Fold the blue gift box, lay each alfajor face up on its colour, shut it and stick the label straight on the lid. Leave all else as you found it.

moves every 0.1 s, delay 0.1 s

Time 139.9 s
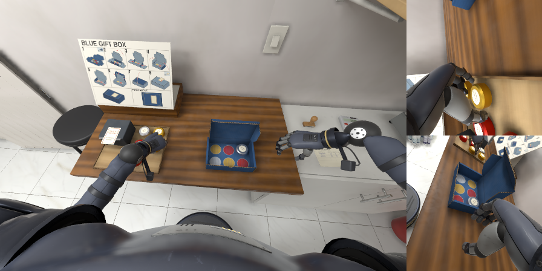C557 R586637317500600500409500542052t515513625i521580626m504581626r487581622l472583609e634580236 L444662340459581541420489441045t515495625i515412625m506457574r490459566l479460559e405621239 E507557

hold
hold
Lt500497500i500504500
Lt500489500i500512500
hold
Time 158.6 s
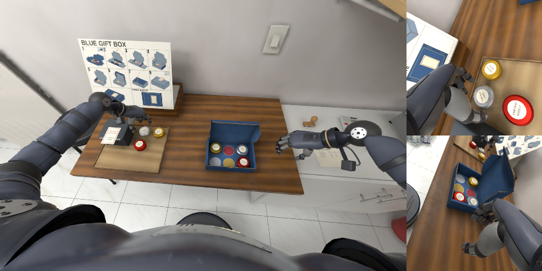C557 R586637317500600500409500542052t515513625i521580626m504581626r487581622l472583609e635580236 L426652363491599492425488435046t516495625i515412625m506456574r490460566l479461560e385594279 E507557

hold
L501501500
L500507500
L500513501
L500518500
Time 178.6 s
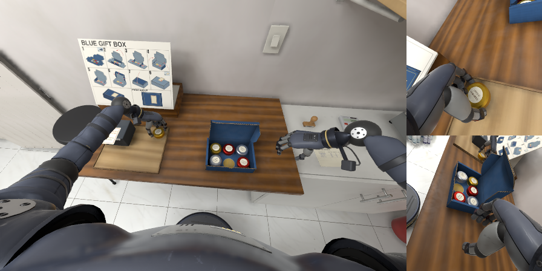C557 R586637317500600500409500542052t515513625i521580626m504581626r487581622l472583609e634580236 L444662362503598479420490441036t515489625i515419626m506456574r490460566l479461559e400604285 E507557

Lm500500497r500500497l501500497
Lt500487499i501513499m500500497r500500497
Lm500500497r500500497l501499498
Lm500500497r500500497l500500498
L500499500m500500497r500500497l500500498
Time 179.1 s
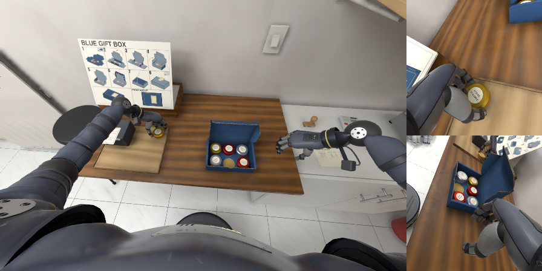C557 R586637317500600500409500542052t515513625i521580626m504581626r487581622l472583609e634580236 L444662362503598479420490441035t515489624i515420626m506456568r490460560l479460555e400604285 E507557

L500494500
L501488500m500500497r500499498l500499498
L505479498
L511471494
L521471485m500499498r499499499l500499499
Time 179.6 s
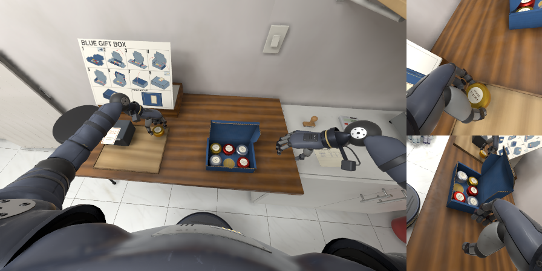C557 R586637317500600500409500542052t515513625i521580626m504581626r487581622l472583609e634580236 L447654361503598479420490441035t515489624i515421626m506456564r490459558l479460552e397602285 E507557

L530476475
L536486464
L539494457500500500500r500498499l500499499
L540499453
L539501451
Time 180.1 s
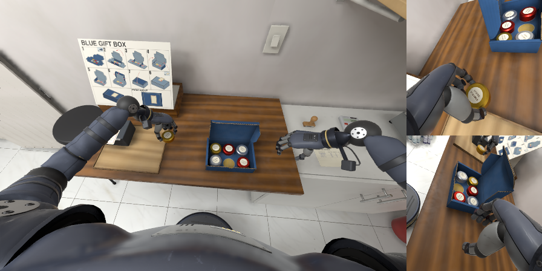C557 R586637317500600500409500542052t515513625i521580626m504581626r487581622l472583609e634580236 L463647344503598480420490441036t515489624i515421626m506455562r490458556l478458551e395604279 E507557

L539502450
L540502452
L543501457
L546501463
L552501474
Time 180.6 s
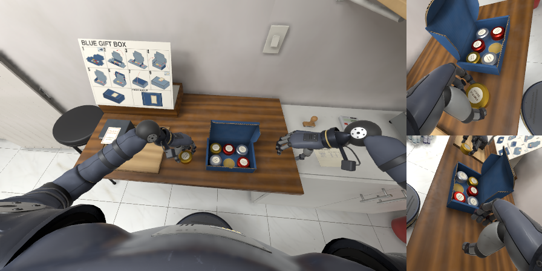C557 R586637317500600500409500542052t515513625i521580626m504581626r487581622l472583609e634580236 L486648319503598479420490441036t515489624i515421626m506455562r490457556l478458551e398611271 E507557

L557501485
L560500495
L560501501
L557503507
L550504512
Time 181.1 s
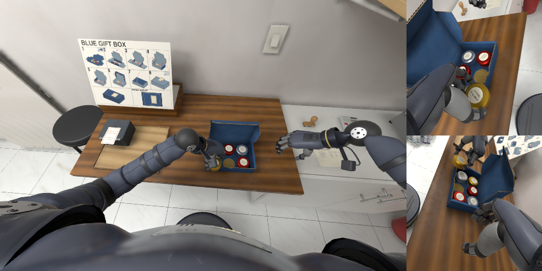C557 R586637317500600500409500542052t515513625i521580626m504581626r487581622l472583609e634580236 L520649315503598479420489441036t515489624i515421626m506455562r490457556l478458551e429623279 E507557

L537503512
L524502509
L511501505
L502500502
hold
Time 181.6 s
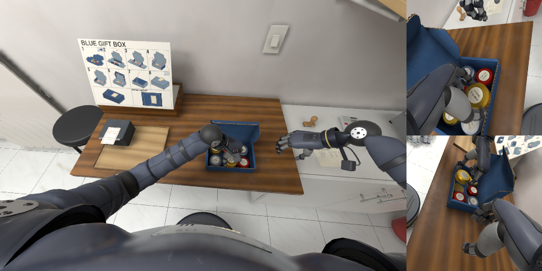C557 R586637317500600500409500542052t515513625i521580626m504581626r487581622l472583609e634580236 L532650319503598479420489441036t515489624i515421626m506455562r490457556l478458551e440622283 E507557

hold
L500502506
L501506510
L500516509
L500524505
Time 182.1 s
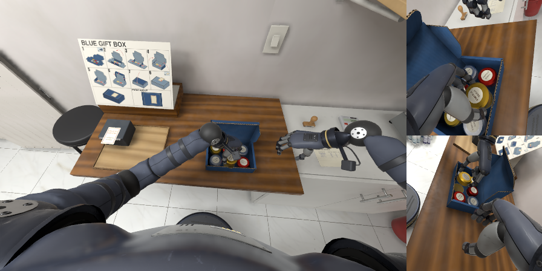C557 R586637317500600500409500542052t515513625i521580626m504581626r487581622l472583609e634580236 L532652321503598479420490441036t515489624i515421626m506455562r490457556l478458551e441622284 E507557

L499525501
L500521499
L500515499
L500510499t501490499i500509499
Lt500497500i500503500
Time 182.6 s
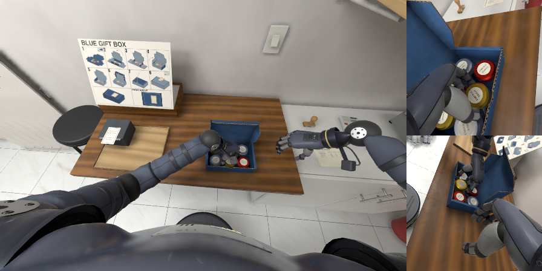C557 R586637317500600500409500542052t515513625i521580626m504581626r487581622l472583609e634580236 L532663322503598479420490441036t515489624i515421626m506455562r490457556l478458551e441623281 E507557

Lt500501500i500499500
Lt500502500i501498500
Lt500503500i500497500
Li500498500
Lt500501500i500497500m500500502r500501501l500501501
Lt500499500m500501506r500500503l500500503
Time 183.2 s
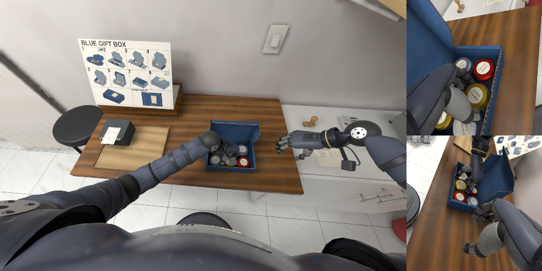C557 R586637317500600500409500542052t515513625i521580626m504581626r487581622l472583609e634580236 L532664322503598479420490441041t515492624i515417626m506455562r490457556l478458551e440624281 E507557

Li500499500m500502507r500501504l500501504
Lm500501507r500502507l501502506
Lm500500505l501502504
R500499501t500504500i500495500m500495500r500495500l500497500 Lm500499504r500501505l500500502
R499496506500503500500t500512500i500487500m500487500r500488500l500489500 L500496500r500500502l500500502
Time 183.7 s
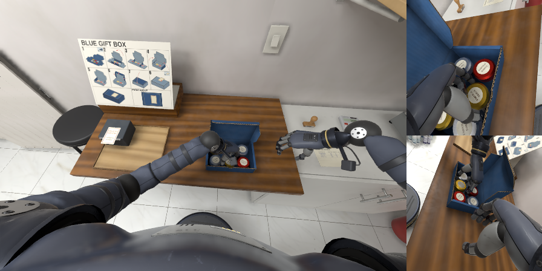C557 R586637317500600500409500542052t515513625i521580626m504581626r487581622l472583609e634580236 L532664322503598479420490441040t515491624i515415626m506457572r490460563l478460557e440624281 E507557

R498491513500508500500i500487500m500487500r500488500l500489500 L500490500m500500501
R497485522500514500500t500511499i500493499m500494499r500494500l500490500 L500480499r500500501
R496479531500519500500t500504499i500496499m500495499r500495500l500496500 L499474495501501500500l501501501
R493477537499521500500t500503500l500496500 L498474487507506502500
R491477540498523500500t500501500m500499500 L496478479515513504500
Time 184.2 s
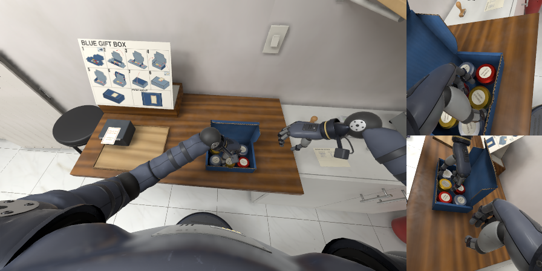C557 R585631326500600500419500558025t515527624i521566625m504568625r487568622l472569610e633582241 L532656321503598480420490441040t515491624i515415626m506456574r490460566l478461560e440623282 E507557

R487481540496523502500t501510497i500494498m500498499 L494485472524521506500
R482485540493521504500t500502500i500499500m500499500 L493494468531527507500
R478490540491520505500t501507498i500497499m500497499 L492503468536530507500
R475494538490519506500t499496502i500503502m500500501 L492510471537530506500
R470497531491518506500t500501500i500500501m499500500 L494518476537528503500
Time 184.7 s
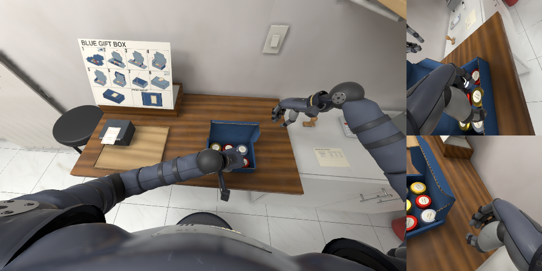C557 R576621348493599490448505585015t516533623i521562624m504564625r487566622l473567610e623589262 L528650308494595529403501476040t515491624i515415626m506456574r490460566l479461560e430622281 E507557

R467499524492517505500t499495502i500502501m500501501 L495523480535525501500
R462501514493515505500t500497501m500501500 L496521485526519500500
R459504507493513505500 L498516490517513499500
R457506504494512505500t500499500 L499509496509506499500
R457506503495511505500
